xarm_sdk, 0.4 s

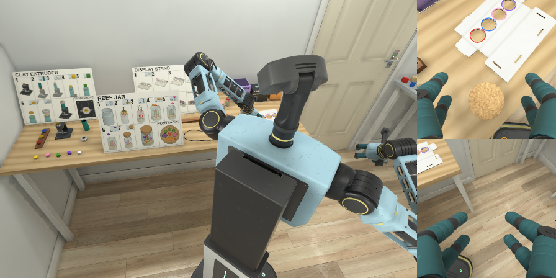R 473 -261 1072, 61 22 -76, 34 -94 0, 50, tips 18 -33 131, 19 33 131, -19 33 131, -19 -33 131. L 536 296 948, 53 3 -85, 5 -100 0, 104, tips 19 60 131, 19 -60 131, -19 -60 131, -19 60 131. Base. Camera -482 -115 1771, 61 41 -68, 58 -81 3
right.set_servo_cartesian([472.6, -260.8, 1072.0, -179.9, -40.2, 19.9])
right.set_gripper_position(378)
right.move_thumb(18.4, -33.0, 131.2)
right.move_index(18.6, 32.8, 131.0)
right.move_middle(-18.6, 33.2, 131.4)
right.move_ring(-18.6, -33.0, 131.0)
left.set_servo_cartesian([536.3, 296.4, 947.7, -179.9, -32.1, 3.1])
left.set_gripper_position(790)
left.move_thumb(18.6, 60.1, 131.2)
left.move_index(18.6, -59.8, 131.1)
left.move_middle(-18.6, -59.8, 131.4)
left.move_ring(-18.6, 59.9, 131.2)
base.move(0.0, 0.0, 0.0)

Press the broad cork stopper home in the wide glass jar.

right.set_servo_cartesian([472.1, -260.9, 1072.2, -179.9, -40.2, 19.9])
right.set_gripper_position(380)
right.move_thumb(18.4, -32.5, 131.0)
right.move_index(18.6, 32.7, 130.7)
right.move_middle(-18.6, 34.1, 131.2)
right.move_ring(-18.6, -33.2, 131.1)
left.set_servo_cartesian([511.8, 294.8, 1016.5, -179.9, -32.1, 3.1])
left.set_gripper_position(793)
left.move_thumb(18.6, 60.4, 131.1)
left.move_index(18.6, -60.2, 130.8)
left.move_middle(-18.6, -59.7, 131.2)
left.move_ring(-18.6, 59.6, 131.4)
base.move(0.1, -0.2, 0.0)
